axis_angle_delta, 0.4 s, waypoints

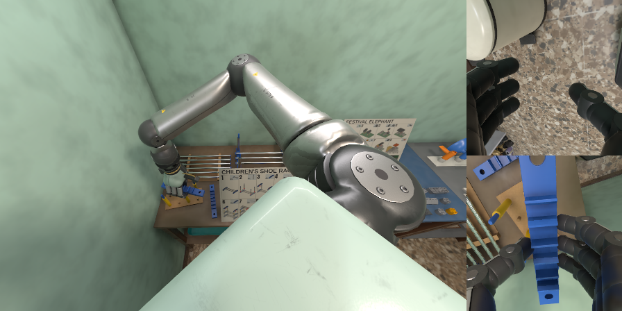R 475 -87 1015, 0 2 -100, -59 81 1, 20, tips 0 -19 144, 23 19 146, 0 19 147, -23 19 146. L -193 316 524, -32 25 -91, 50 -77 -39, 50, tips 0 34 145, 23 -33 147, 0 -33 147, -23 -33 147. Base. Head -41 52. Camera 110 -49 1615, 46 -41 -78, -66 -75 0

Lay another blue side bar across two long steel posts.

right position: 2.0 -11.6 8.0; rotation: 0.00 0.02 -1.00 20.5; gripper: 0.6; thumb: 0.0 2.2 -1.0; index: 0.0 -1.2 -0.5; middle: 0.0 -1.5 -0.6; ring: 0.0 -1.3 -0.4
left position: 0.0 0.0 0.0; gripper: 5.0; thumb: 0.0 0.0 0.0; index: 0.0 0.0 0.0; middle: 0.0 0.0 0.0; ring: 0.0 0.0 0.0
base: 0.0 0.0 0.0
head: 0.1 0.0
